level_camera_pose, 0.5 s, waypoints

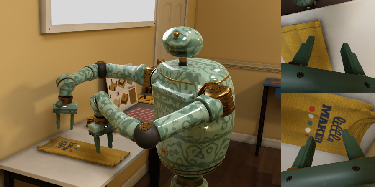R -335 565 1603, -1 100 0, -100 -1 -9, 51. L -129 580 1404, 8 99 13, -75 14 -65, 51. Base. Camera 685, 1 23 97, 100 -4 0
R416641651499600500400499491051 L468645601508599513425514435051 B500500500

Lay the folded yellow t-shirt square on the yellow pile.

R431641658497600492402499519055 L465644600507599512419513443055
